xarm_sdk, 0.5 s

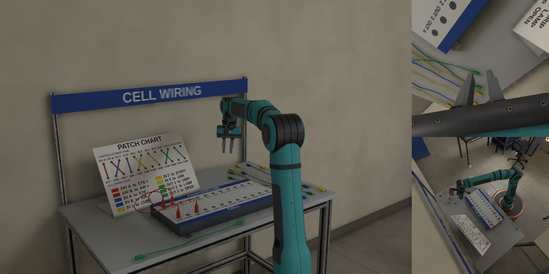R 713 -254 186, 16 -4 -99, 57 82 6, 23. Camera -681 878 694, 79 -57 -24, -59 -81 -2
arm.set_servo_cartesian([712.7, -254.4, 186.3, 176.4, 8.8, 144.8])
arm.set_gripper_position(176)

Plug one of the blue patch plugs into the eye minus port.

arm.set_servo_cartesian([765.5, -388.7, 135.8, 179.0, 27.1, 172.4])
